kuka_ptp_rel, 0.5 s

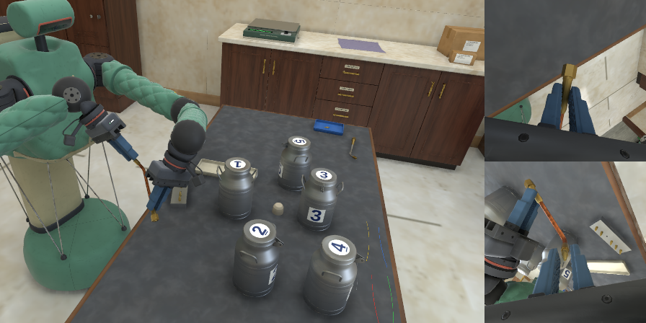R joints 86 63 -60 121 -99 81 153, 731 -285 1044, 55 26 -79, -83 18 -53, 16. L joints 85 -6 -63 57 -85 94 43, 840 -330 950, -25 -42 -87, -29 -83 48, 11. Torso joints 463. Base. Camera 1339 -890 1563, -35 77 -54, 89 45 7

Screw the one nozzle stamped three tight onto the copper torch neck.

R: PTP_REL {A1 1.26, A2 0.29, A3 -1.63, A4 -0.12, A5 0.59, A6 -0.53, A7 -54.08}
L: PTP_REL {A1 -0.09, A2 0.01, A3 -0.04, A4 0.03, A5 -0.04, A6 -0.06, A7 -0.03}
L: GRIP(0.0)
SET_torso({t1 1.3})
